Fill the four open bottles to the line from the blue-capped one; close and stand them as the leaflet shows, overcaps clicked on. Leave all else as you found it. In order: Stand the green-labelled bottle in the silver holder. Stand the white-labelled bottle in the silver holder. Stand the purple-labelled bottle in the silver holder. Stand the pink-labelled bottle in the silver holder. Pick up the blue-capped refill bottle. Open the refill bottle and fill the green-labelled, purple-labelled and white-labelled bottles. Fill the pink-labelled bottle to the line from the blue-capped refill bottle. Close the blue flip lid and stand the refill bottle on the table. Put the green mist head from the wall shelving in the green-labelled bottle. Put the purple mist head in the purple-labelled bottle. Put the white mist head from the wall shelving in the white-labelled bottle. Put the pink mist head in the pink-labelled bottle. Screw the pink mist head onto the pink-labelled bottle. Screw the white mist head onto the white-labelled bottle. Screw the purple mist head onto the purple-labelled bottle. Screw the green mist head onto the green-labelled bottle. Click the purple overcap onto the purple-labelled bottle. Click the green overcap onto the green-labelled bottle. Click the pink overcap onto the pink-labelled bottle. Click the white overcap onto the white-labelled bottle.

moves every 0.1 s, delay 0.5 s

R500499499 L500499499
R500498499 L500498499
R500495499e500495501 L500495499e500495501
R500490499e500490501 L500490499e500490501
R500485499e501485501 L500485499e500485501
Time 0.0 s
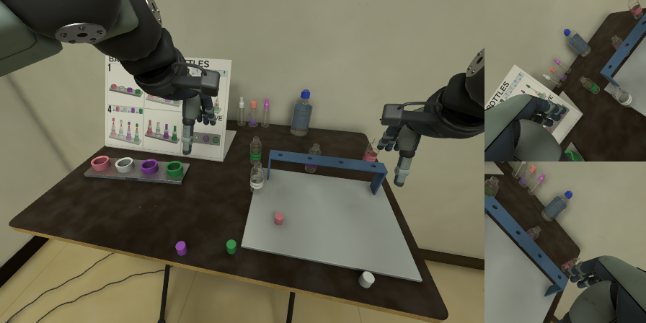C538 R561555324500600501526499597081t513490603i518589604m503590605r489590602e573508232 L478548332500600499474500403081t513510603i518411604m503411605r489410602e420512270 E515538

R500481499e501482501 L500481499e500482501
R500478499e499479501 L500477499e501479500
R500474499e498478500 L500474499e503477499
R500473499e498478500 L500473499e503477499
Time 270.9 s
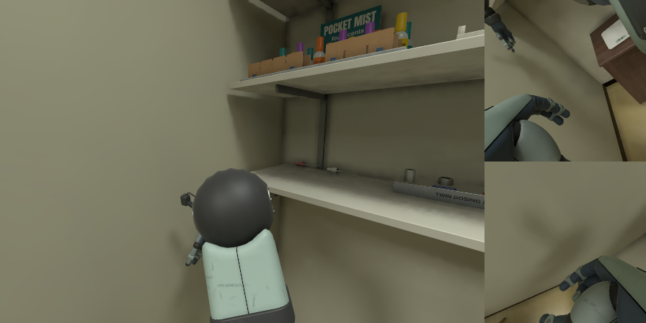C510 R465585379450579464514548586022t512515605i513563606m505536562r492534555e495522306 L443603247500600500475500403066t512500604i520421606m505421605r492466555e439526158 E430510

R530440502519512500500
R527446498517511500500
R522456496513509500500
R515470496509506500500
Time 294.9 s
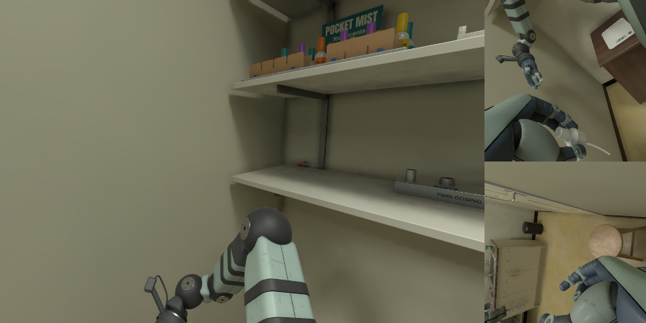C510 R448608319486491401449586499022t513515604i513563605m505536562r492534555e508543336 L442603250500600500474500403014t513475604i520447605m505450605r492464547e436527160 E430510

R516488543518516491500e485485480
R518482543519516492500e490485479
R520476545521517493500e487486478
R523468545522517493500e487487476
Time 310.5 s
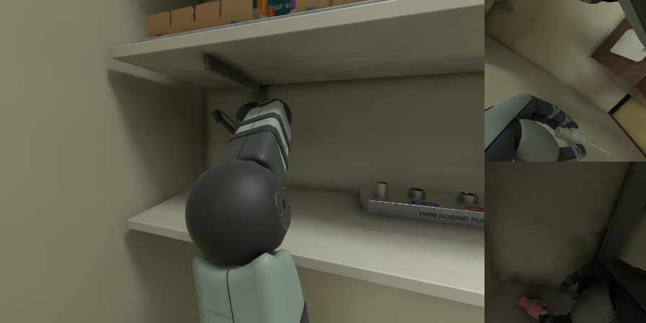C510 R489530399449579534556500583022t513515605i513563605m505536562r492534555e496518295 L442603250500600500474500403014t512475604i520447605m505449605r492464547e436527161 E430510

R501501498
hold
hold
Rt500502500i500499500
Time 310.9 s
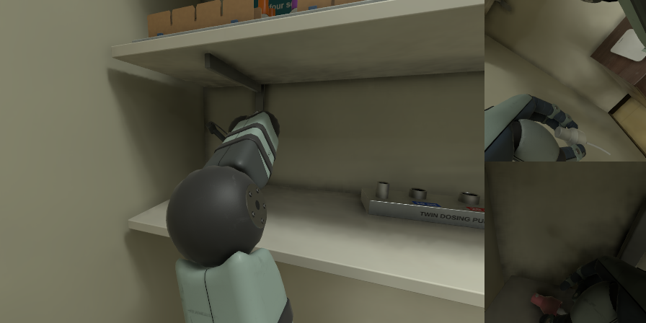C510 R486537402449579534556500583022t513515605i513564605m505536562r492534555e492519297 L442603250500600500474500403014t512475604i520447605m505449605r492464547e436527160 E430510

Rt500506500i500496500
hold
R501499498t500505500i500496500
Rt500505500i500496500
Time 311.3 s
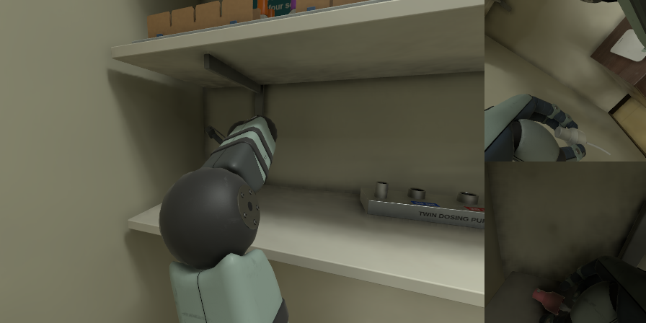C510 R485538402449579534555500583022t513515605i513564605m505536562r492534555e490520297 L442603250500600500474500403014t512475604i520447605m505449605r492464547e436527160 E430510

Rt500505500i500496500
Rt500505500i500496500
Rt500505500i500496500
Rt500501500i500499500
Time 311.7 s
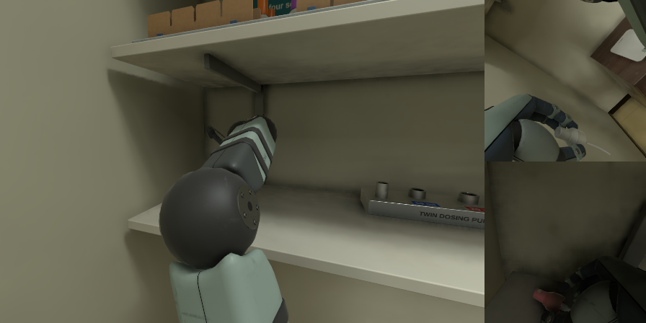C510 R485539402449579534556500583017t513519605i513561605m505536562r492534555e490520297 L442603250500600500474500403014t512475604i520447605m505449605r492464547e436527160 E430510

Rt500506498i501494499r500500499
Rt501512496i502488497m500500497r500500497 Lt503483494i499511497m499507498
Rt501516494i502485495
Rt501514495
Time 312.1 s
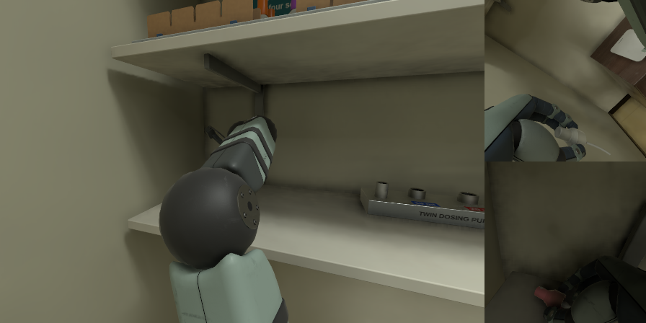C510 R485539402449579534556500583010t513524605i513557605m505536562r492534555e490520297 L442603250500600500474500403014t512475604i520447605m505449605r492464547e436527160 E430510

Rt501515495i502484495m500500497r500500498
Rr500500498
Rm500500497r500500498
R501497498m500500497r500500498
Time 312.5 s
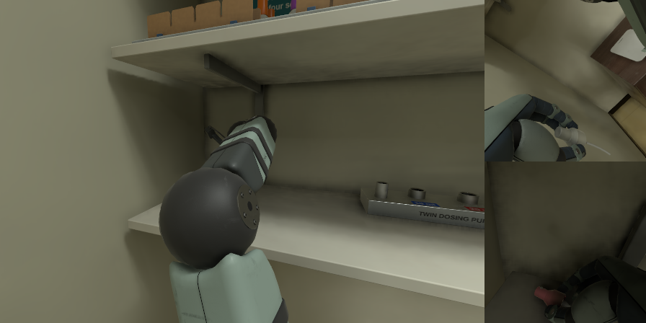C510 R485539402449579534556500583007t513527604i513556605m505536560r492534553e490520297 L442603250500600500474500403014t512474604i520447606m505450605r492464547e436527160 E430510

R503488495
R506478491m500500498r500500498
R511476478
R514480466
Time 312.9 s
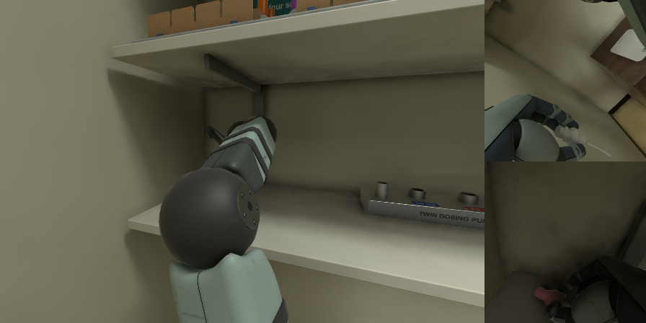C510 R485538402449579534556500583006t513527604i513555605m505536557r492534551e490520297 L442603250500600500474500403013t513474604i521447606m505450605r492464547e436527160 E430510

R514485461m500501499r500501499
R513488464
R507494478
R503498493
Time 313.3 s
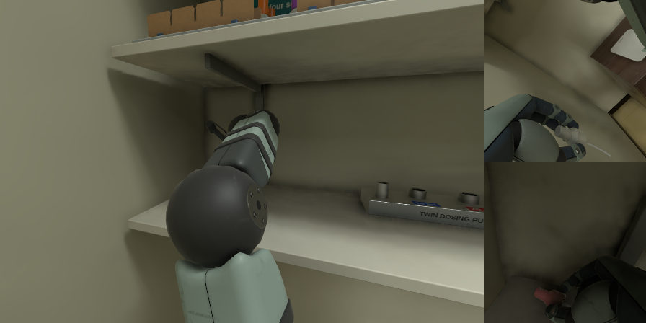C510 R486534401449579534556500583006t513527604i514555605m505536555r492534549e493519296 L442603250500600500474500403013t513474604i521447606m505450605r492464547e436527160 E430510

Rt502515495r500501499
hold
hold
hold
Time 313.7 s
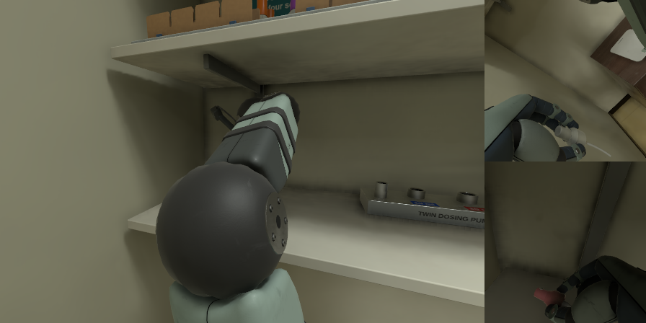C510 R491527387449579534556500583007t513527604i514555605m505537553r492535548e494516285 L442603250500600500474500403013t513474604i521447606m505450605r492464547e436527161 E430510

R502498496
hold
hold
hold
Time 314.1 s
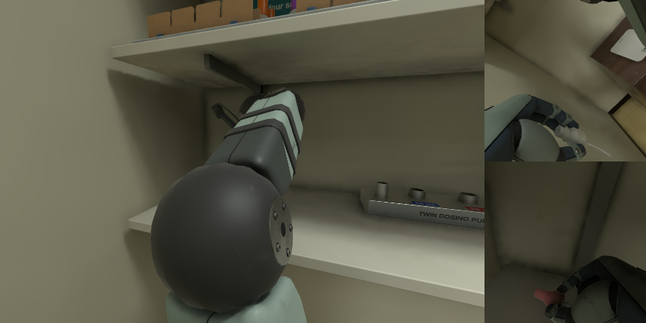C510 R492527385449579534556500583007t513527604i514555605m505537553r492536547e495516283 L442603250500600500474500403013t513474604i521447606m505450605r492464547e436527160 E430510

B499500501
B492504507
B479509518
R504497494 Lt503484495i497512496m500507497 B465515530
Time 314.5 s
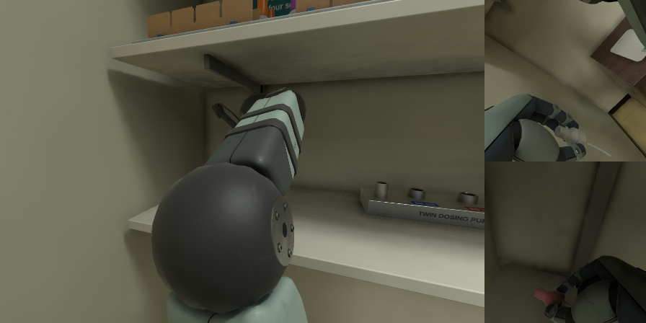C510 R492527385449579534556500583007t513527604i514555605m505537553r492536547e495516283 L442603250500600500474500403013t513474604i521447606m505450605r492464547e436527161 E430510

R508494489501500501500 B455519539
B450522544
B450521544
R499501502 B456518538
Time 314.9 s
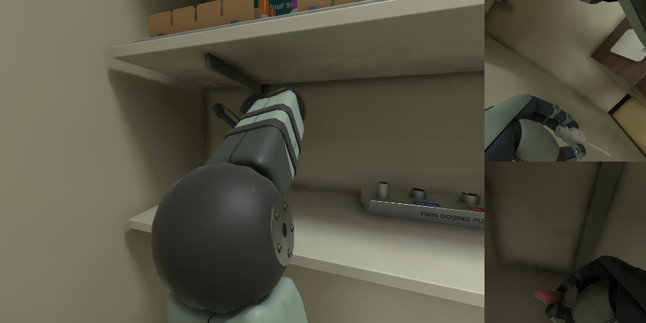C510 R492527385449579534556500583007t513527604i514555605m505537553r492536547e495516282 L442603249500600499474499403013t513474604i521447606m505450605r492464547e437527159 E430510

B467514529
B481508517
B493506509
B495513513
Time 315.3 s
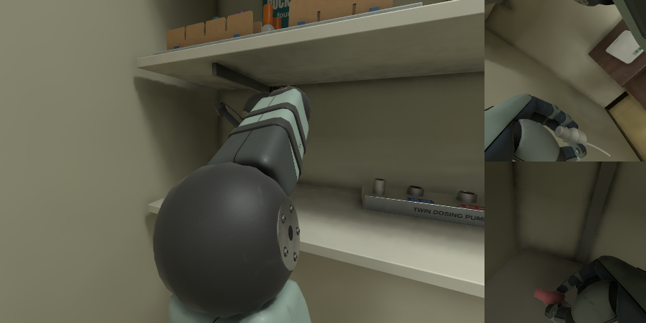C510 R493526384449579534556500583007t513527604i514555605m505537553r492536547e496516282 L443603249500600500474500403014t513475604i520447606m505450605r492464547e437527159 E430510

B489526527
B482539541
Rt503515495 B478547550
B476549551
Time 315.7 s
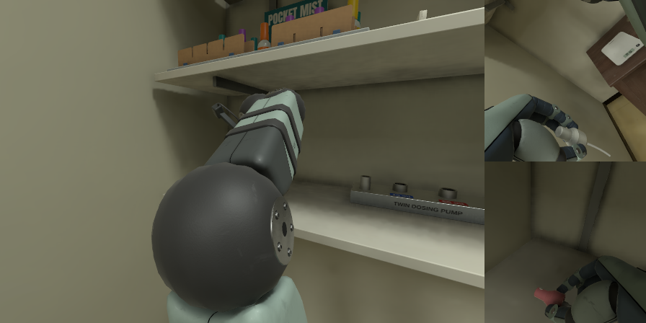C509 R492526385448578534556500583007t513527604i514555605m505537553r492536547e493516286 L441603251500600500474500403014t513475604i520447606m505450605r492464547e434528163 E430510

B478544546
Lt501483494m500506497 B483535537
B491520522
hold
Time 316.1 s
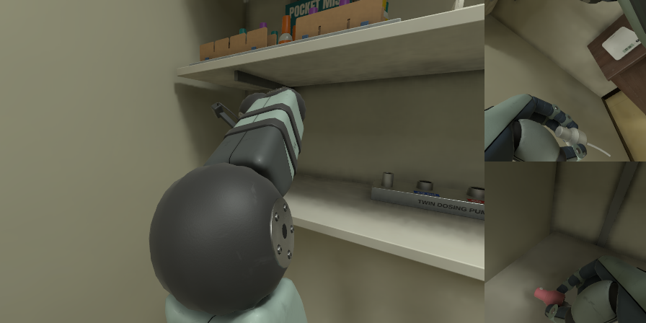C510 R492528383449579533555501583007t513527604i514555605m505537553r492536547e496516277 L442603248500600498474499403014t513475604i520447606m505450605r492464547e437527154 E430510

hold
hold
hold
hold
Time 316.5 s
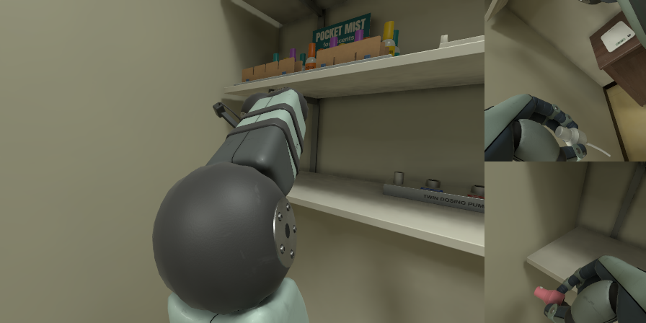C509 R492525385449578535556499583007t514527604i514555605m505537553r492536547e495516288 L442603251500600501474501403014t513475604i520447606m505450605r492464547e436528166 E430510

hold
hold
hold
hold
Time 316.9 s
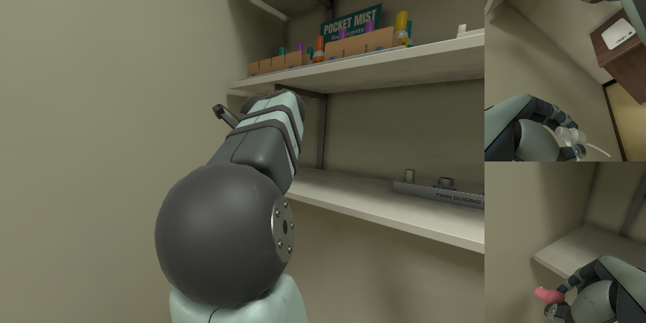C510 R492528385449579533556501583007t514527604i514555605m505537553r492536547e495516281 L441603250500600499474499403013t513475604i520447606m505450605r492464547e436527159 E430510

hold
R495515500495497500500
R488531500490493500500
R482545501486491500500
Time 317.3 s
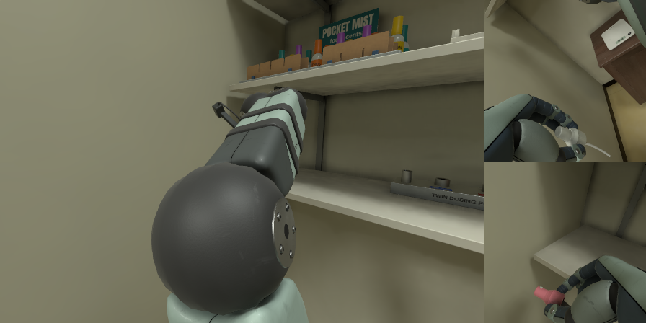C509 R492526385449579534556500583007t514527604i514555605m505537553r492536547e495516284 L442603250500600500474500403013t512475604i520447606m505450605r492464547e436527162 E430510

R478555501484489500500
R475560497482487500500
R474561491481486501500e498506525
R475558485481486502500e497507525
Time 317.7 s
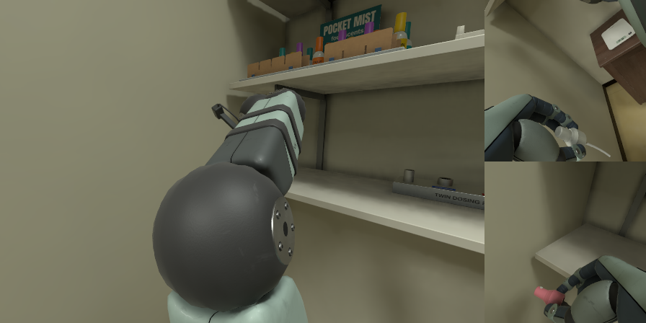C510 R491529385448580531554503584007t514527604i514555605m505537553r492536547e495516284 L442603250500600500474500403013t512475604i520447606m505450605r492464547e436527160 E430510

R475555479481485502500e499507525
R475554473480484503500e499508525
R475552468479484504500
R475548465480483505500
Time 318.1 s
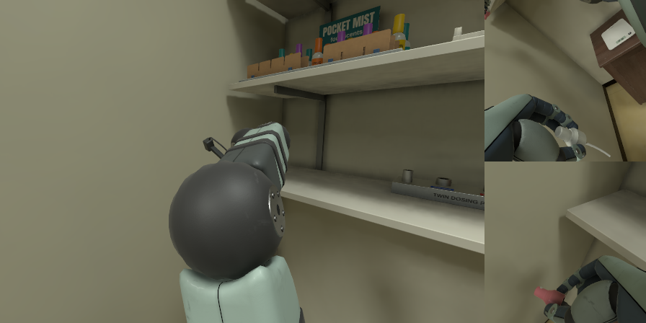C510 R480556384446584498538527589007t514527604i514555605m505537553r492536547e494518294 L442603250500600500474500403013t512475604i520447606m505450605r492464547e436527160 E430510

R476544461480483506500t500515495
R478538457480483506500
R480532453480483507500
R481527449480483509500
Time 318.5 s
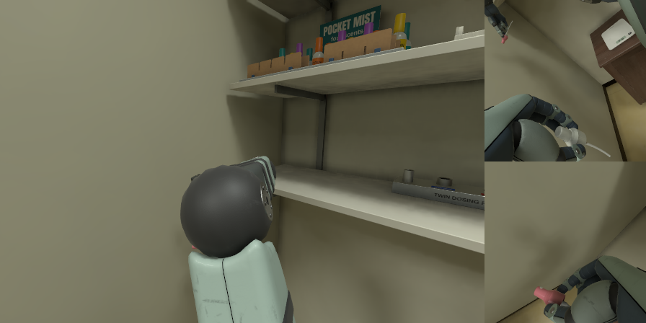C510 R470578375447578466520550584007t514527604i514555605m505537553r492536547e494521302 L442603250500600500474500403013t512475604i520447606m505450605r492464547e436527160 E430510

R483522447480483510500
R485515446480483511500e506512520
R488509446480483512500e512512520
R491502448481484512500e513512520
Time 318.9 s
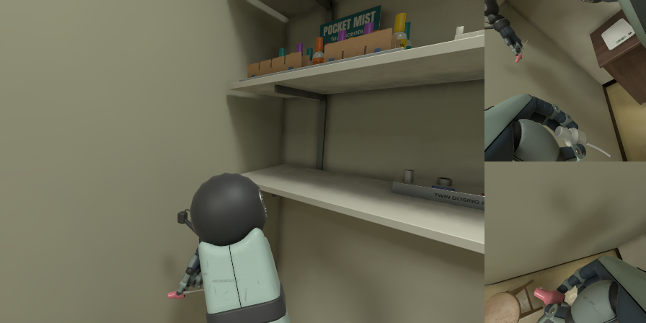C510 R460597358454558433496574567007t513527604i514555605m505537553r492536547e494525312 L442603250500600500474500403013t512475604i520447606m505450605r492464547e436527160 E430510

R494497450482485512500e510513518
R496491451483485514500e513515519
R498487451482485516500e512517519
R502482455482486516500e513518520
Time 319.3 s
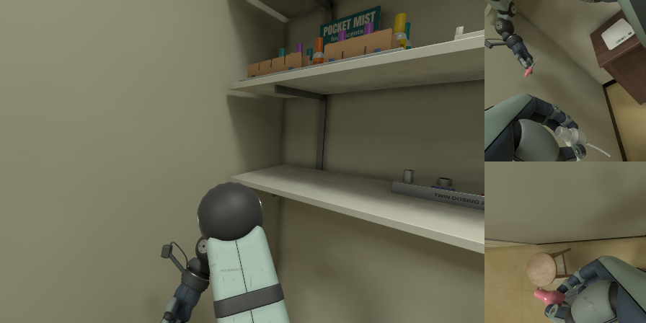C510 R453606335469528409470588537007t513527604i514555605m505537553r492536547e495530320 L442603250500600500474500403013t512475604i520447606m505450605r492464547e436527160 E430510

R505479458482487516500e514519519
R506480468486489514500e510516514
R506485479491493510500t503515496
R503492489495497505500
